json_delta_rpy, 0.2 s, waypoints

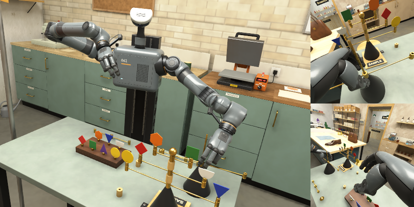R 481 15 375, 9 51 -85, 97 16 19, 46, tips 17 16 123, 26 78 124, 6 78 124, -13 40 67. L 666 447 137, 1 -34 -94, -99 11 -5, 37, tips 17 -20 123, 26 -73 125, 6 -73 124, -13 -40 67. Camera 1489 381 645, -92 -16 -35, -21 97 10

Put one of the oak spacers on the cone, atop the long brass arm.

{"right": {"position": {"x": -0.3, "y": 0.4, "z": 0.6}, "rotation": {"roll": -0.5, "pitch": -0.1, "yaw": 0.0}, "grip": 0.49, "thumb": {"thumb_x": 0.1, "thumb_y": -0.5, "thumb_z": 0.1}, "index": {"index_x": -0.2, "index_y": 0.1, "index_z": 0.0}, "middle": {"middle_x": 0.0, "middle_y": 0.2, "middle_z": 0.0}, "ring": {"ring_x": 0.2, "ring_y": 0.0, "ring_z": 0.2}}, "left": {"position": {"x": -16.3, "y": 46.0, "z": 50.1}, "grip": 0.43, "thumb": {"thumb_x": 0.0, "thumb_y": 2.7, "thumb_z": 0.0}, "index": {"index_x": 0.0, "index_y": -2.5, "index_z": 0.0}, "middle": {"middle_x": 0.0, "middle_y": -2.4, "middle_z": 0.0}, "ring": {"ring_x": 0.0, "ring_y": 0.0, "ring_z": 0.1}}}
